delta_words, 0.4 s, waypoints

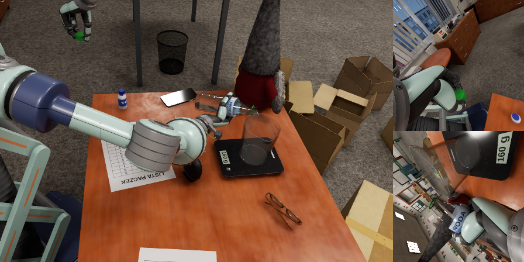R 177 664 854, 42 -54 73, 43 83 36, 19, tips 14 28 122, 21 67 124, 5 57 124, -13 63 121. L -318 533 946, 0 100 -1, 86 0 -51, 24, tips 16 -27 125, 23 -66 125, 6 -66 125, -10 -43 56. Camera 866, 6 70 72, 100 -9 0

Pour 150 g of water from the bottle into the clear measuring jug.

R up 7 tipaway 4 tipleft 7 close 15t503523493i499486497m500496498r500498500 L right 0 close 15t501486496i499507498m500507497r500500500
